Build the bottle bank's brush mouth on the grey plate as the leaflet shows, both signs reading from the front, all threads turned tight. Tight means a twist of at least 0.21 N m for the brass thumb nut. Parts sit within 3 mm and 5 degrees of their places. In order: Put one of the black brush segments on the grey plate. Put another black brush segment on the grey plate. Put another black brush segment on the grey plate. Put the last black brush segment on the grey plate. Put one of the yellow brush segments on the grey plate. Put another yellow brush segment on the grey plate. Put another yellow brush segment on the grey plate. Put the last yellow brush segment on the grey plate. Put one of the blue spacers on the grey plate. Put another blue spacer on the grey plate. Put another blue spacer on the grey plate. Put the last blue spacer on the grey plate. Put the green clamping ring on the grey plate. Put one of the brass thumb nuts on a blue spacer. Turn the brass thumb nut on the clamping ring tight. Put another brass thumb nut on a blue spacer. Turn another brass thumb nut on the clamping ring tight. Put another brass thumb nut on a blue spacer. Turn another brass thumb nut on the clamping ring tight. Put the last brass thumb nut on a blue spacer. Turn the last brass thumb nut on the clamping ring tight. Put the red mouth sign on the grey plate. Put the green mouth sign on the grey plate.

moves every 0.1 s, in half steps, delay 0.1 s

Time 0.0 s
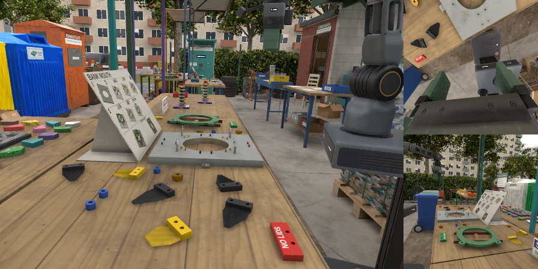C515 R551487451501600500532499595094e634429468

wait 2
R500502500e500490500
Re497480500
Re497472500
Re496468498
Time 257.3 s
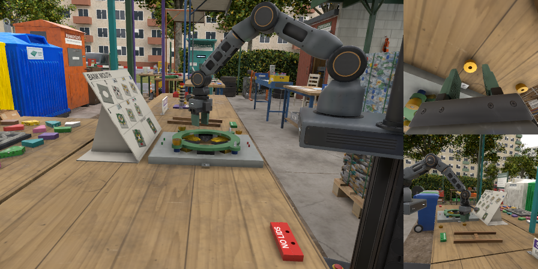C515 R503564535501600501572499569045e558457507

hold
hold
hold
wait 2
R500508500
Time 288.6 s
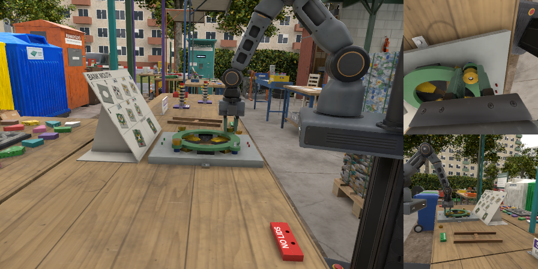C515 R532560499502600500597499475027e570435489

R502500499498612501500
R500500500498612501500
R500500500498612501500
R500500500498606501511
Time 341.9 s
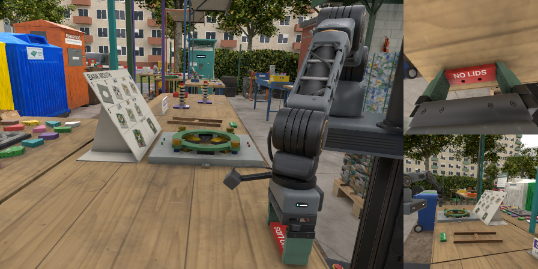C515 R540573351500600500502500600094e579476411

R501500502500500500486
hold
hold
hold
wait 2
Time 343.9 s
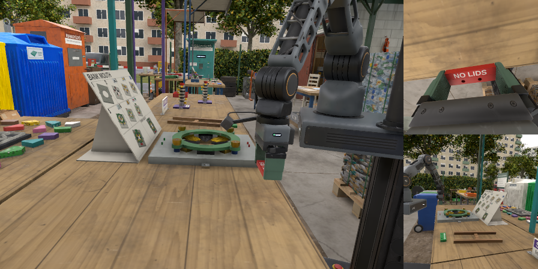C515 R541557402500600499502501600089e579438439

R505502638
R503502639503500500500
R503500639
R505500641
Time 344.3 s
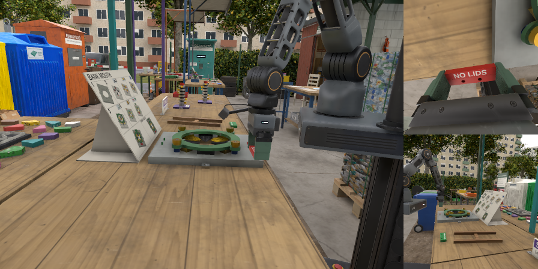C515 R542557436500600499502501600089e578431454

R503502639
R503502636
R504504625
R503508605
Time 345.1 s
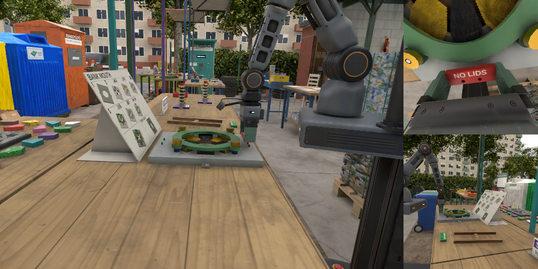C515 R544560475500600500502500600089e573431476

R498504501
R500502500
hold
hold
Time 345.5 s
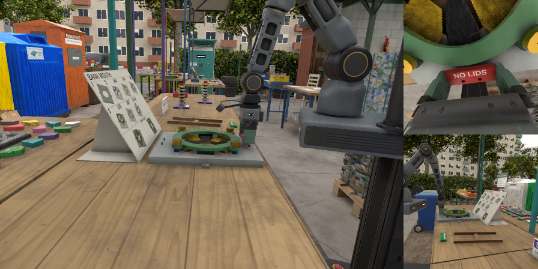C515 R544561476500600500502500600089e573431476

hold
R500502500
R500506500
R502508499500502500500
R502508499
R502510499
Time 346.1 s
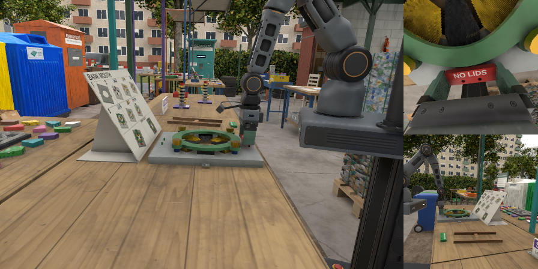C515 R544563475500600500503500600089e571432476

R500510500
R498508501
R500508500
R500510500
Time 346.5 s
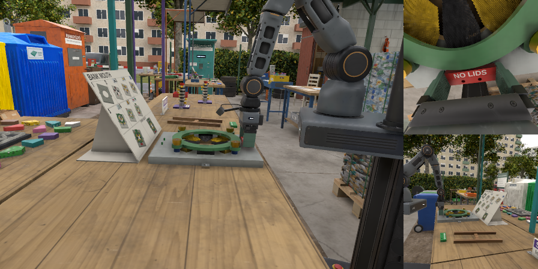C515 R544565475500600500503500600089e570434476

R500510500
R500506500
hold
hold
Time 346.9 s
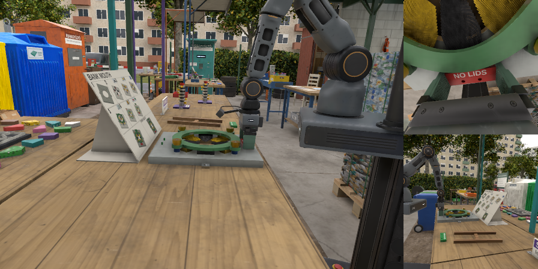C515 R544566475500600499503501600089e569435476

R500500500500500500500
hold
hold
hold
R500500500500500500510
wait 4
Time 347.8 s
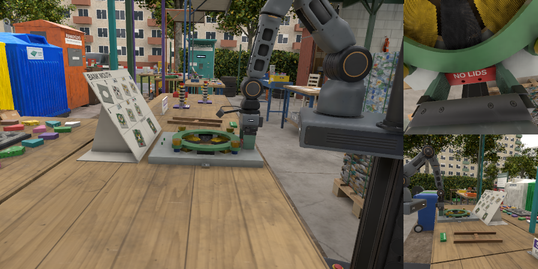C515 R544566475500600499503501600094e569435476

hold
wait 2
R500484500
R500470503
R502462509
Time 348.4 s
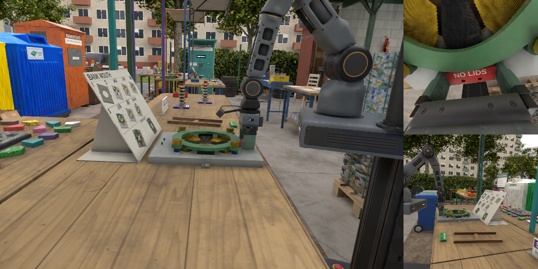C515 R544564475500600499503501600094e571432476

R501464520502500499500
R501478547
R501492578
R501500609
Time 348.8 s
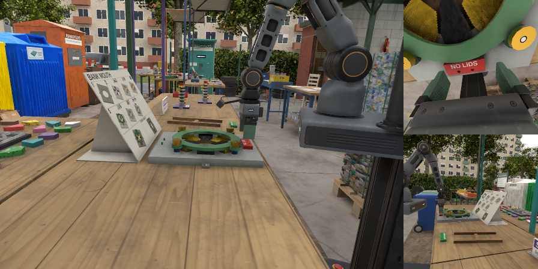C515 R544558483500600500503500600094e576429482

R501500628
R502500635
R503500639
R503500639503500500500
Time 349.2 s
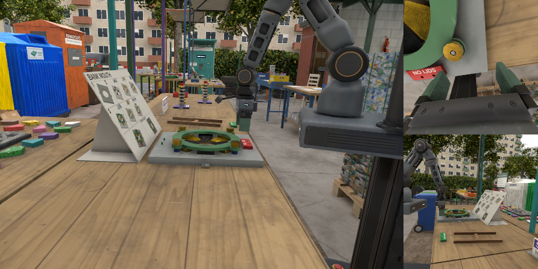C515 R544558515500600499503501600094e578431498

R502500638
R502500638
R502500641
R502500641
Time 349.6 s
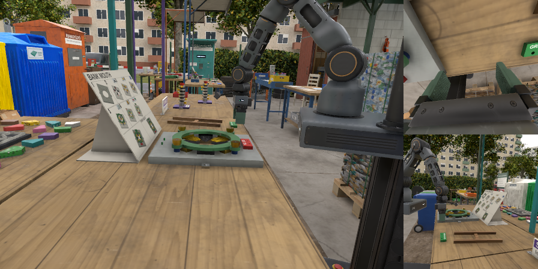C515 R544558541500600499503501600094e580437513

R502502635
R502506622
R502512607
R500524574
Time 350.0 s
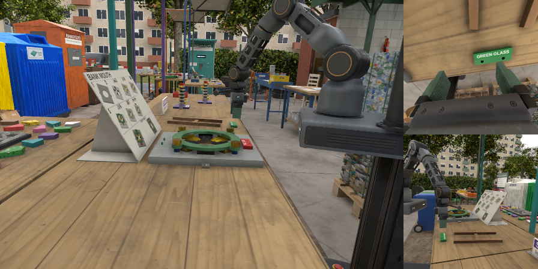C515 R545559569500600499503501600094e581447525

R498534541
R499528517
R498518504
hold
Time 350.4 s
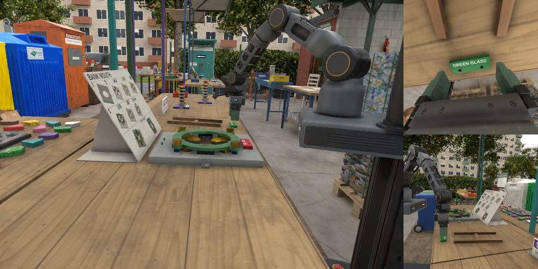C515 R545564577500600500503500600094e580453530

R499504498
R500502500
hold
hold
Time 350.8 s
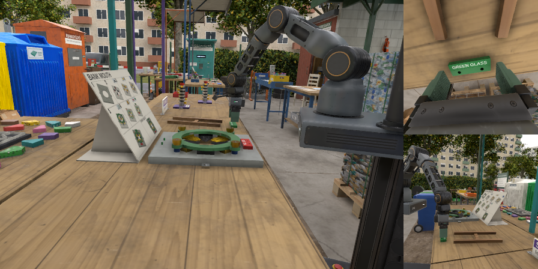C515 R545565577500600500503500600094e580454530

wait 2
R499502498
R499506498
R500514497
R500518497
R499522498
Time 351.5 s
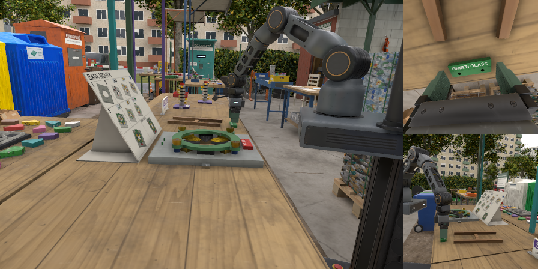C515 R545567577500600500503500600094e579455530

R497524500
R500520500
R502514499
R500506500
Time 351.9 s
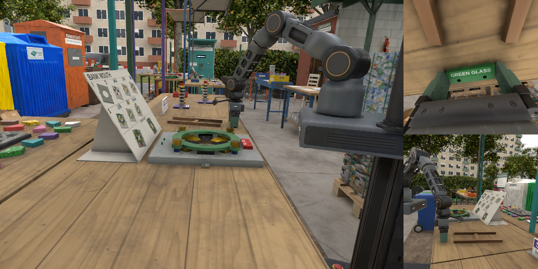C515 R544572576500600500503500600094e578458532

hold
hold
R500500500500500500486
hold
hold
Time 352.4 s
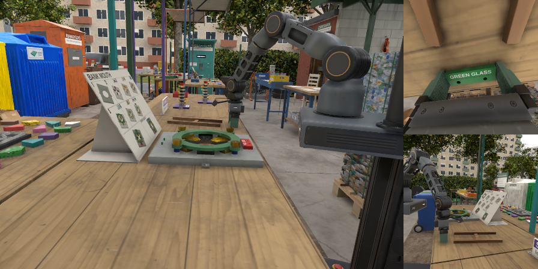C515 R544573576500600500503500600094e578458532

hold
hold
hold
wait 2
R500486500
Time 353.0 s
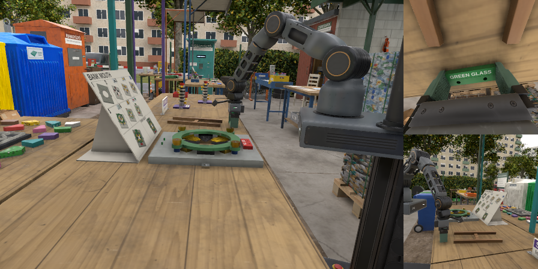C515 R544573576500600500503500600089e578458532

R499466496
R490436485
R478418471
R460428447
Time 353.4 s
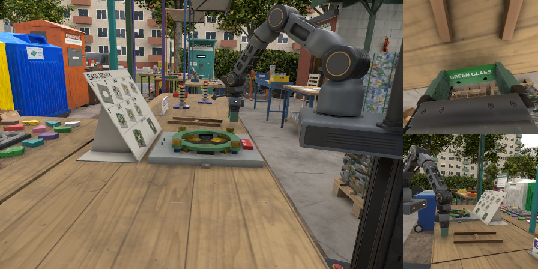C515 R542560573500600500503500600089e580449526

R442454426
R429480411
R425496403
R423500400
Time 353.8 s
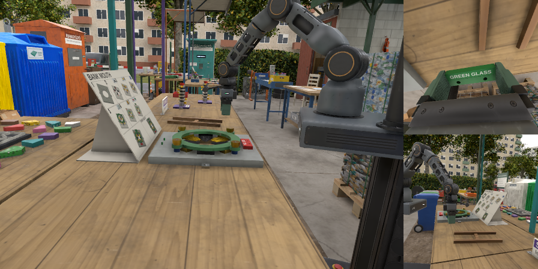C515 R528554555500600501503499600089e574444515

R421500399
R420500400498498501500
R420500400
R421500399
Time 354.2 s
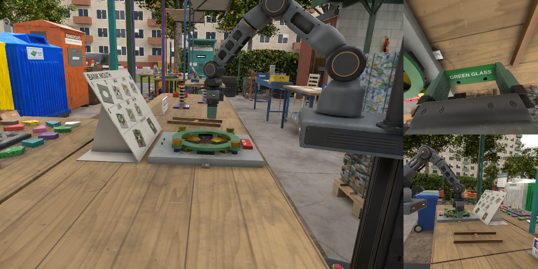C515 R510554532500600500502500600089e565445504

R423500400
R423500400
R421500402
R421500402
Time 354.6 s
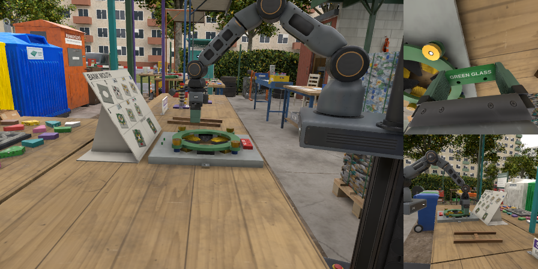C515 R493554510500600501502499600089e557450493

R421500402
R423500400
R425500403
R433506415
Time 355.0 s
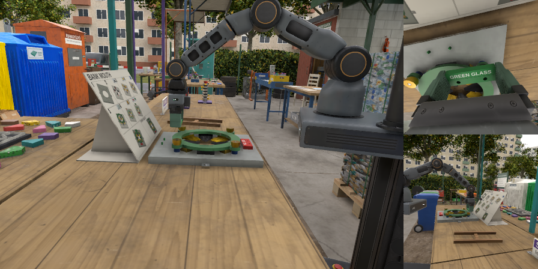C515 R476554488500600501502499600089e549461481

R446516433
R465528456
R481532477
R491524492
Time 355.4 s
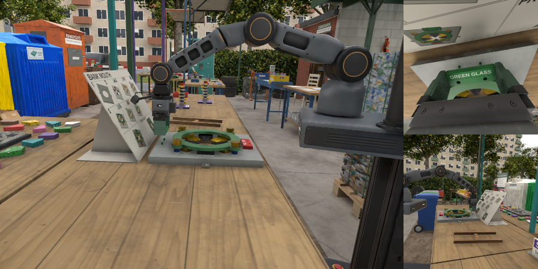C515 R468559477500600501502499600089e545472476

R497514500
R501506502
R501502502
hold
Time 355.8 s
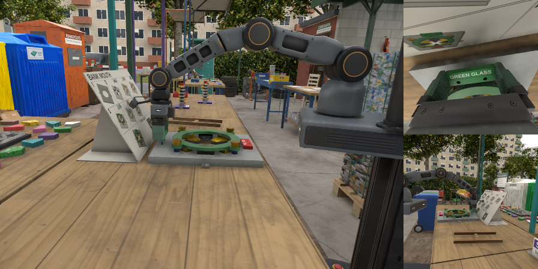C515 R468561477500600501502500600089e544474476

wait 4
R500504500
R500508503
R500510503
R500510503
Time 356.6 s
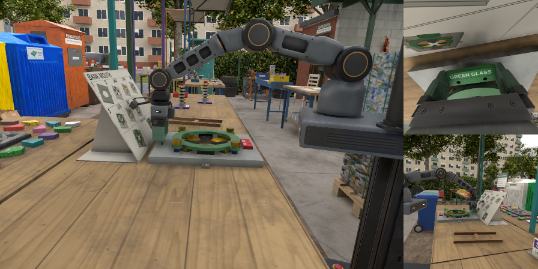C515 R468563477500600500502500600089e544475476

R500512500
R500510500
R500508500
R500508500
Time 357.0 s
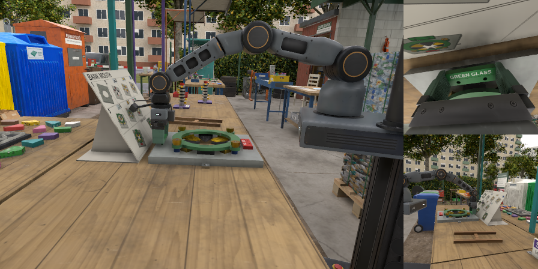C515 R468565477500600501502499600089e544476476

R500510500
R500510500
R500508500
hold
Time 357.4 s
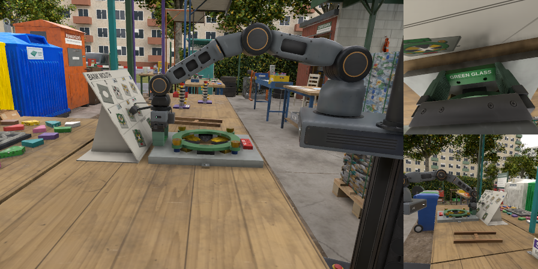C515 R468567477500600501502499600089e543478476

hold
R500504500498500501510
hold
hold
R500504500499500498500
